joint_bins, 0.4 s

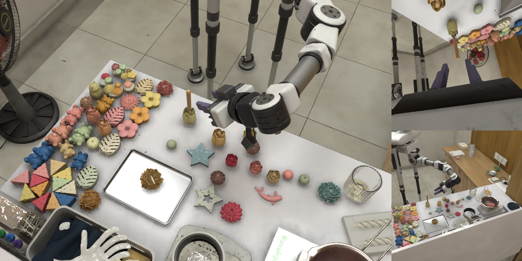R joints 0 92 78 52 42 108 -91, 682 -365 933, -73 -32 -60, 41 -91 0, 40. Torso joints 505. Camera 1210 -548 1681, -51 14 -85, 30 95 -2

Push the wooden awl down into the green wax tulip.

done
